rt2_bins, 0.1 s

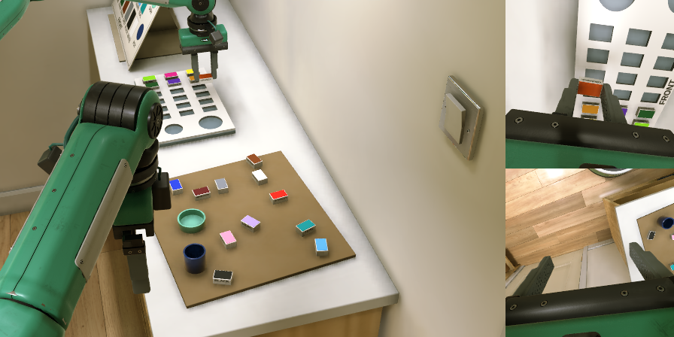R 438 -244 328, 0 0 -100, 0 100 0, 110. L 571 615 75, 0 -1 -100, -99 -11 0, 33. Camera 505 -909 974, 9 78 -62, 99 -13 -1

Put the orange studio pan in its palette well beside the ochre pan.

0 128 128 128 128 128 128 0 125 136 123 129 127 130 197
